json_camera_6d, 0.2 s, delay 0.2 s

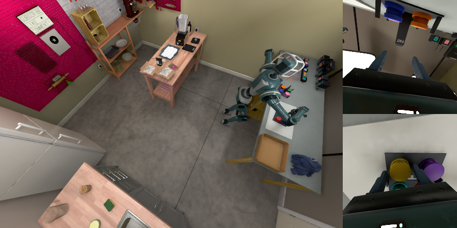R 1512 36 1485, 4 42 91, -38 85 -37, 69. L 1564 -459 1633, 76 57 -30, 64 -70 31, 68. Base. Camera 1476, -4 -42 -91
{"right": {"position": [1.512, 0.036, 1.485], "rotation": [0.925, 0.328, -0.193, -0.378, 0.848, -0.371], "gripper": 0.069}, "left": {"position": [1.564, -0.459, 1.633], "rotation": [0.034, 0.430, 0.902, 0.645, -0.699, 0.309], "gripper": 0.068}, "base": [0.000, 0.000, 0.000]}

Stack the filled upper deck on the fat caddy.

{"right": {"position": [1.509, 0.031, 1.472], "rotation": [0.923, 0.332, -0.194, -0.382, 0.847, -0.370], "gripper": 0.069}, "left": {"position": [1.564, -0.458, 1.633], "rotation": [0.034, 0.431, 0.902, 0.645, -0.699, 0.309], "gripper": 0.068}, "base": [0.000, 0.000, 0.001]}
